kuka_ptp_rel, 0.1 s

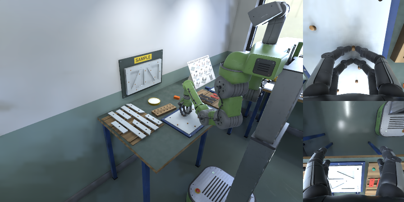R joints 80 -20 93 40 119 149 -51, 150 -602 129, 0 0 -100, 0 100 0, 126, tips 18 -74 147, 18 74 147, -18 74 147, -18 -74 147. L joints -28 -13 57 67 123 144 -35, 439 8 30, 0 0 -100, 99 -11 0, 6, tips 18 11 146, 18 -12 146, -18 -6 146, -18 7 146. Torso joints 681. Base. Camera -185 959 809, 63 -59 -51, -68 -73 0

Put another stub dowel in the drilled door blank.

L: GRIP(0.0)
L: SET_thumb({thumb_x 0.0, thumb_y 1.8, thumb_z 0.5})
L: SET_index({index_x 0.0, index_y -2.4, index_z 0.4})
L: SET_middle({middle_x 0.0, middle_y -2.2, middle_z 0.2})
L: SET_ring({ring_x 0.0, ring_y 2.3, ring_z 0.2})
